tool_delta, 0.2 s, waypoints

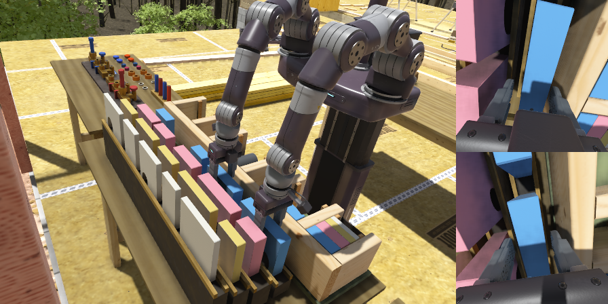R 47 653 853, 0 100 1, 84 -1 54, 58. L 176 656 649, 0 100 0, 84 -1 54, 58. Base. Camera 841, 5 55 83, 100 -10 0

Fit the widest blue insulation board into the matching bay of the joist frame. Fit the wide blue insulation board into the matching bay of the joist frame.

R500502501500499500478 L500501501501500500475 B500500500
